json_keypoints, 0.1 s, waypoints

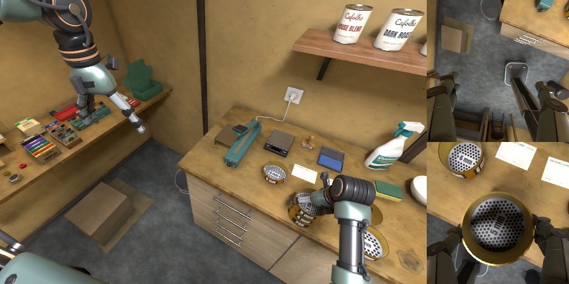R 546 -223 96, 32 7 -94, 22 -98 0, 103, tips 0 -62 146, 12 59 147, -12 59 147. L 409 360 448, 0 0 -100, 0 -100 0, 126, tips 0 75 145, 12 -74 147, -12 -74 147. Base. Camera 132 24 742, 68 20 -71, 28 -96 0
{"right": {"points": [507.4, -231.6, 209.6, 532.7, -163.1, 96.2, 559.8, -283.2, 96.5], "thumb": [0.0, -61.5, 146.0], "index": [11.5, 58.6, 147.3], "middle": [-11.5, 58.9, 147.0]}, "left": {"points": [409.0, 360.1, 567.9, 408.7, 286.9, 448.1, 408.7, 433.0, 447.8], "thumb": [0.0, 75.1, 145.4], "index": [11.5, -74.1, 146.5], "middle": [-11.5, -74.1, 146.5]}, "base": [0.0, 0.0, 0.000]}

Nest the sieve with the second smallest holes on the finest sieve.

{"right": {"points": [505.9, -232.3, 206.9, 534.0, -170.1, 94.1, 558.0, -276.6, 94.2], "thumb": [0.0, -51.4, 147.3], "index": [11.5, 50.3, 148.1], "middle": [-11.5, 49.9, 147.9]}, "left": {"points": [408.6, 360.6, 567.8, 408.5, 287.3, 448.0, 408.6, 433.4, 447.7]}, "base": [-0.1, 0.0, 0.000]}
